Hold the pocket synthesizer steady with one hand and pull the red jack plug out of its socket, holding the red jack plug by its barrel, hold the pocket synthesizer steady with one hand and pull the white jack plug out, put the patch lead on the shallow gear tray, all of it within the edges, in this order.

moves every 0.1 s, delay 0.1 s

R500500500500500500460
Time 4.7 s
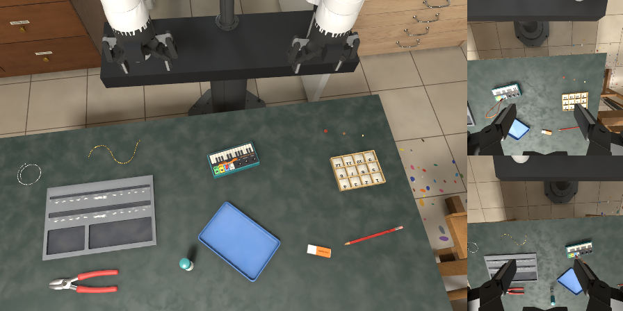C568 R452660367500600500600500509086e393581419 L548664371500600500600500509085e585578440

R502504498502502499460 L498503498501497501500
R505509494504505497460 L494508496501492502500
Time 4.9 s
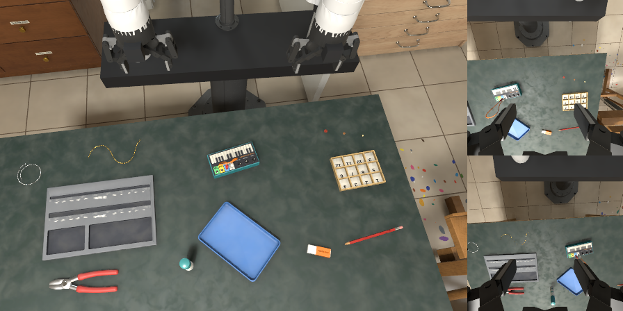C568 R452661366501600501600499508086e393582418 L547664371499600500599501511085e585578440

R508515490506508495500 L491514493502488503500
R510518489508510494460 L488517493503485504500
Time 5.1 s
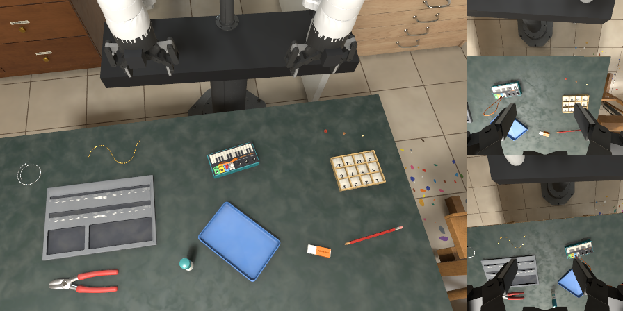C568 R454664364504600506600496502070e392584413 L545667369497600501598503520085e585579437

R511520487509511494460 L487519491503484505500
R510520487509512494471 L486520492503483505500
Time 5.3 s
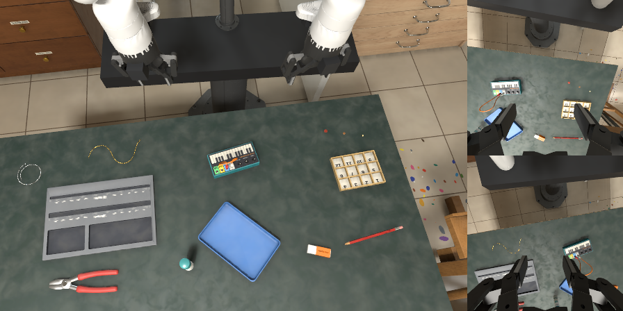C568 R456668361509599512599492493042e391587405 L543672367493600503594505533085e585580433

R511520487509512493500 L487519492503483505500
R511521487509511493500 L487519491503483505500
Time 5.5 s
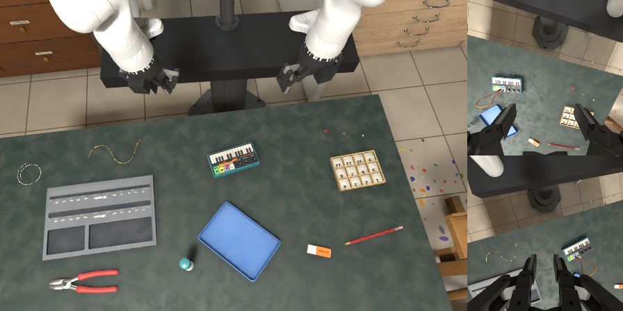C568 R459673359515597518598488483027e390591399 L540676365489599505589508545085e585581429

R510520487509511493500 L487518491503483506500
R511519487509512493500 L487519491503483506500
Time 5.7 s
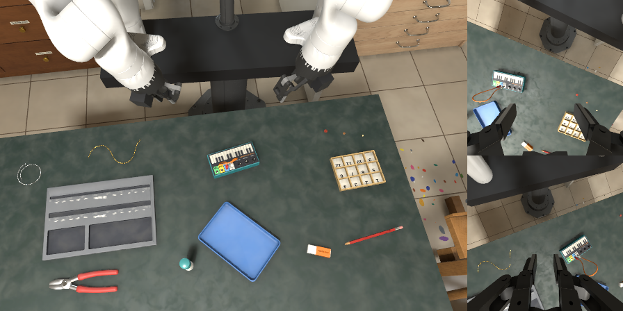C568 R461676357520595523596486476027e390593395 L537679364486599505584509554085e585582428

R511520486509512493500 L487519491503483505500
R511520487509511493500 L487518491503484505500
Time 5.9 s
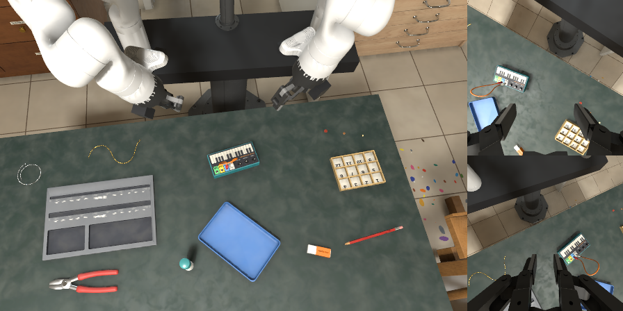C568 R464682353528592529592483463027e388600387 L534685361480598506573511568085e585584423

R511520487509511493500 L487518491503483505500
R511520487509512493500 L487519491503483505500
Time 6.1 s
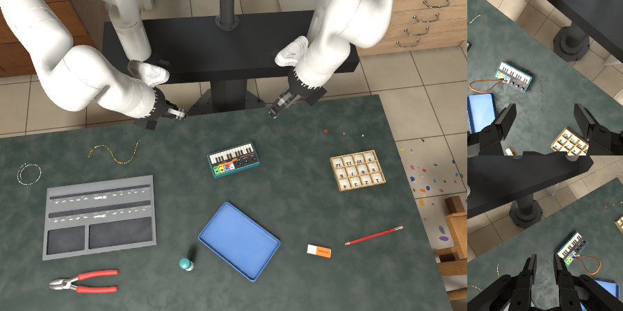C568 R466686350535588533587482454027e386605382 L531689359476597505563512577085e585585420

R511519486508512493500 L486519492503484505500
R510519486508512493500 L488518491502483505500
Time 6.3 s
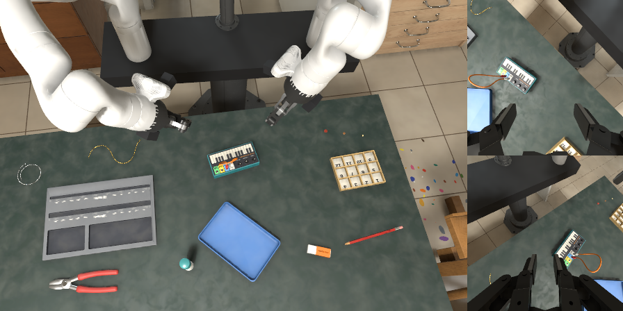C568 R469691347543583535582481445027e384610378 L528693357471596504552512585085e584586418

R510520486509512493500 L488518491502483505500
R510520487509512493500 L487518491503483505500
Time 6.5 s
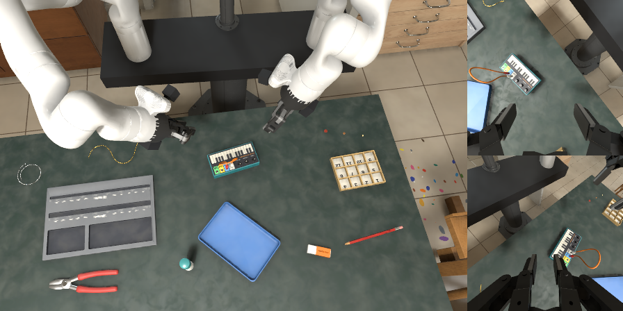C568 R471695344550578537575482437027e382615374 L525697355468595502540512591085e584587416

R511520486509512494500 L487519490503483506500
R510520486509511494500 L487519491502483506500
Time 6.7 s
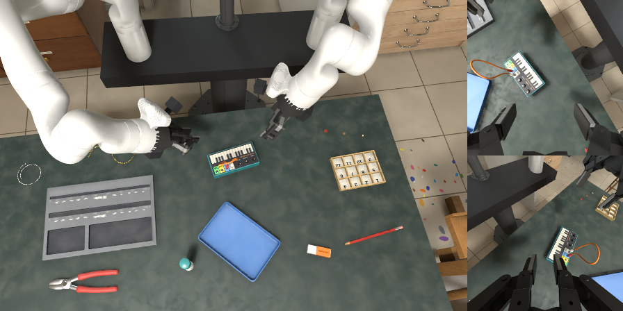C568 R473699342555575537570483431027e381618372 L523700353465594501530511595085e584588414

R511519486509511493500 L488519491503483505500
R510520486509512493500 L487518491503483505500
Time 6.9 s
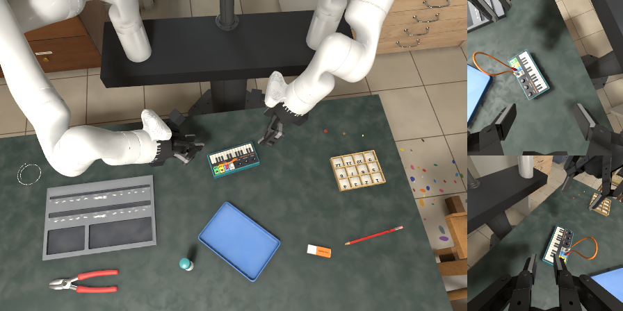C568 R476703339561569538563486424027e380624368 L520705351461592498517510598085e584589412

R510520486509512493500 L487518491503483505500
R511519487509512493500 L487518491502483505500
